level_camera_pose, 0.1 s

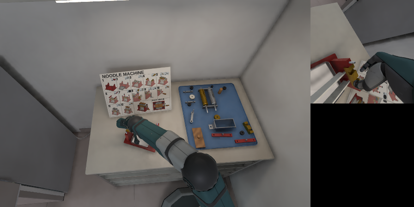R -148 884 412, 21 88 43, -97 14 20, 19, tips 15 23 124, 15 70 126, 6 44 72. Base. Camera 1012, 0 85 53, 100 0 0
R463721353521588543403514520019t500500500i500500500m500500500 B500500500

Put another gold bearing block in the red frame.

R463719353521588542403514519018m500500502
